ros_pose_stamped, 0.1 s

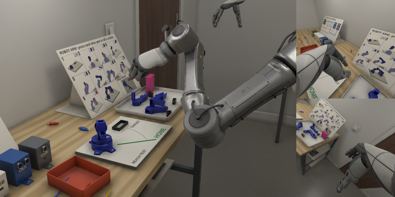R 499 -362 301, 0 0 -100, 96 29 0, 104, tips 9 -10 133, 25 112 135, 6 113 135, -11 113 131. L 650 279 186, 55 -27 -79, -42 -91 2, 7, tips 16 -34 134, 17 -67 135, 7 -47 81, -11 -43 71. Camera 53 1268 545, 45 -81 -36, -88 -48 0
right_pose: {position: {x: 0.4987, y: -0.3615, z: 0.3014}, orientation: {x: 0.596, y: 0.803, z: 0.001, w: 0.002}}
right_gripper: {position: 0.1037}
right_thumb: {thumb_x: 0.0088, thumb_y: -0.0099, thumb_z: 0.1331}
right_index: {index_x: 0.0249, index_y: 0.1123, index_z: 0.1349}
right_middle: {middle_x: 0.0065, middle_y: 0.1127, middle_z: 0.1353}
right_ring: {ring_x: -0.0114, ring_y: 0.1131, ring_z: 0.1313}
left_pose: {position: {x: 0.6502, y: 0.2790, z: 0.1862}, orientation: {x: 0.924, y: -0.199, z: 0.316, w: 0.078}}
left_gripper: {position: 0.0072}
left_thumb: {thumb_x: 0.0158, thumb_y: -0.0337, thumb_z: 0.1344}
left_index: {index_x: 0.0167, index_y: -0.0671, index_z: 0.1354}
left_middle: {middle_x: 0.0069, middle_y: -0.0472, middle_z: 0.0805}
left_ring: {ring_x: -0.0108, ring_y: -0.0433, ring_z: 0.0715}

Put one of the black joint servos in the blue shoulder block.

right_pose: {position: {x: 0.4985, y: -0.3620, z: 0.3012}, orientation: {x: 0.596, y: 0.803, z: 0.002, w: 0.001}}
right_index: {index_x: 0.0249, index_y: 0.1122, index_z: 0.1349}
right_middle: {middle_x: 0.0065, middle_y: 0.1127, middle_z: 0.1354}
left_pose: {position: {x: 0.6628, y: 0.2269, z: 0.1872}, orientation: {x: 0.938, y: -0.183, z: 0.289, w: 0.063}}
left_gripper: {position: 0.0077}
left_thumb: {thumb_x: 0.0152, thumb_y: -0.0338, thumb_z: 0.1343}
left_index: {index_x: 0.0163, index_y: -0.0681, index_z: 0.1359}
left_middle: {middle_x: 0.0069, middle_y: -0.0471, middle_z: 0.0802}
left_ring: {ring_x: -0.0108, ring_y: -0.0434, ring_z: 0.0715}
